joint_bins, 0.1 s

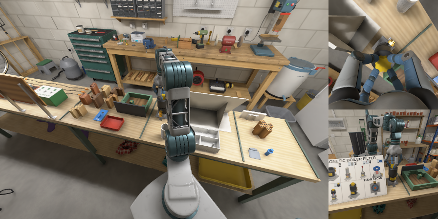R joints 32 -8 17 89 -1 75 -63, 563 -245 186, 0 0 -100, 76 65 0, 38, tips 0 -29 156, 29 0 157, 0 29 157, -29 0 157. Torso joints 588. Base. Camera 8 117 712, 59 -40 -71, -56 -83 0

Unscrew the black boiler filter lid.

128 128 130 124 127 132 124 37 128 128 128 128 128 128 128 128 128 128 128 128 128 128 128 128
